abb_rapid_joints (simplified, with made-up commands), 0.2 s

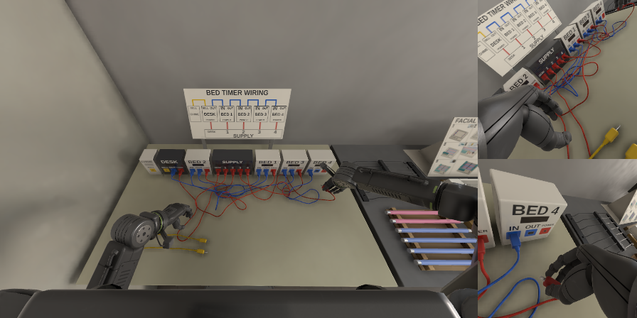R joints 69 64 -106 94 45 -54 113, 485 -392 72, -2 25 -97, 54 -81 -22, 8, tips 13 27 105, 25 46 105, 4 49 105, -11 46 103, -23 43 92. L joints -28 20 2 138 30 -71 -3, 321 190 120, -4 -13 -99, -94 34 0, 28, tips 13 -19 104, 17 -60 105, 3 -59 105, -11 -60 102, -23 -62 91. Torso joints 838. Base. Head 0 50. Camera 128 -1 704, 64 0 -77, 0 -100 0
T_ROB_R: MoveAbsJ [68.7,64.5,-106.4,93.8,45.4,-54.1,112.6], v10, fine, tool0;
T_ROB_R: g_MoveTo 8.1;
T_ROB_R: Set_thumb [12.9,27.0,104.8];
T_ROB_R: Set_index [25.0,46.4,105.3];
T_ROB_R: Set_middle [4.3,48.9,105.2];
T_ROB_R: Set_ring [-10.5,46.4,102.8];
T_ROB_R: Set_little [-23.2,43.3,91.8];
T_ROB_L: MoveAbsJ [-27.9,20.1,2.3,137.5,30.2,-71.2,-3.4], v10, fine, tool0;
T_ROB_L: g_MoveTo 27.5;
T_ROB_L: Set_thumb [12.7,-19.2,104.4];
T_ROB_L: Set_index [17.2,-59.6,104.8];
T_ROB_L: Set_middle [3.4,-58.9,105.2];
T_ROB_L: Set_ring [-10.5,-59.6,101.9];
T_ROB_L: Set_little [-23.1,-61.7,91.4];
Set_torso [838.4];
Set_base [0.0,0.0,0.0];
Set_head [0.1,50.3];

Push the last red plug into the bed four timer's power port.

T_ROB_R: MoveAbsJ [66.4,54.5,-104.9,81.3,41.4,-67.4,133.3], v300, fine, tool0;
T_ROB_R: g_MoveTo 0.0;
T_ROB_R: Set_thumb [16.9,59.0,89.7];
T_ROB_R: Set_index [17.0,31.6,98.7];
T_ROB_R: Set_middle [4.2,40.1,101.1];
T_ROB_R: Set_ring [-9.8,41.1,100.6];
T_ROB_R: Set_little [-23.3,43.8,91.8];
T_ROB_L: g_MoveTo 27.4;
T_ROB_L: Set_thumb [12.6,-19.3,104.4];
T_ROB_L: Set_index [17.2,-59.5,104.8];
T_ROB_L: Set_middle [3.4,-59.3,104.7];
Set_base [0.0,-0.1,0.0];
Set_head [0.0,50.3];
